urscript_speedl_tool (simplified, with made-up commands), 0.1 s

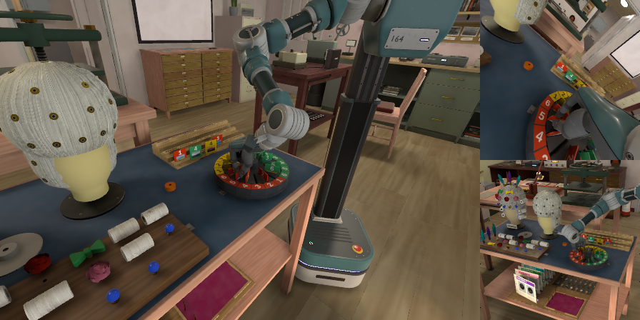R 11 357 551, -7 99 9, -73 -11 68, 0, tips 16 38 124, 17 52 125, 6 46 63, -10 43 56, -22 42 51. Base. Camera 414, 2 50 87, 100 -4 0

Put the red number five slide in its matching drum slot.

speedl(in_tool([-0.001, 0.000, -0.011, 0.00, 0.00, 0.00]), a=5)
rq_move(255)
set_thumb([-0.001, -0.016, 0.004])
set_index([0.000, 0.017, 0.005])
set_middle([0.000, 0.000, 0.000])
set_ring([0.000, 0.000, 0.000])
set_little([0.000, 0.000, 0.000])
set_base([0.000, 0.000, 0.00])
